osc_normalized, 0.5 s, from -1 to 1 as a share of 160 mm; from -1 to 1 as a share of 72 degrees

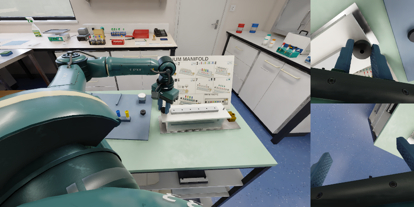R 397 -127 442, 0 0 -100, 0 100 0, 110. L 413 359 110, 0 0 -100, -11 99 0, 29. Base. Head 47 40. Camera 87 62 514, 52 56 -64, 74 -68 0

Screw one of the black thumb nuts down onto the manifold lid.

[0.000, 0.000, 0.000, 0.000, 0.000, 0.000, -1.00, -0.002, -0.002, -0.001, 0.000, 0.000, -0.320, 1.00, 0.000, 0.000, 0.000, 0.000, 0.000]
